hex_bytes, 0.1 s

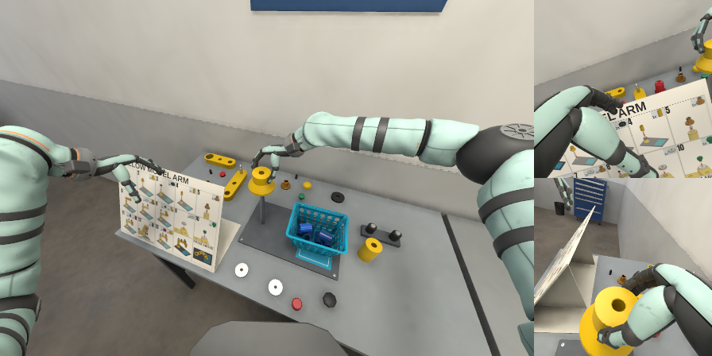R -15 361 386, -36 87 -34, -69 0 72, 49, tips 12 8 105, 18 69 105, 4 70 105. L -297 324 312, 42 91 -5, -11 0 -99, 81, tips 13 10 103, 18 -89 104, 3 -90 105. Base. Head 2 40. Camera 633, 0 70 72, 100 0 0

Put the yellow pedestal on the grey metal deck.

7F17FF82980A7F680593E800800800800800800800800800800800800800800800000800800800800800800800800800800800800800800
